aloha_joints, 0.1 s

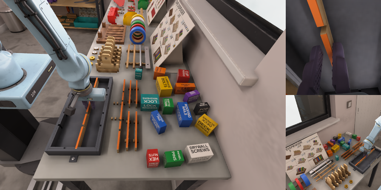R joints 26 38 10 126 -25 20 -94, 443 -126 33, 0 1 -100, -100 0 0, 15. Torso joints 517. Base. Camera 630 -509 510, 5 69 -73, 100 -2 6
[0.455, 0.664, 0.169, 2.208, -0.434, 0.342, -1.646, 0.21, 0.517, 0.000, 0.000, 0.000]

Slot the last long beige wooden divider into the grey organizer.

[0.469, 0.640, 0.183, 2.216, -0.435, 0.363, -1.658, 0.28, 0.517, 0.000, 0.000, 0.000]
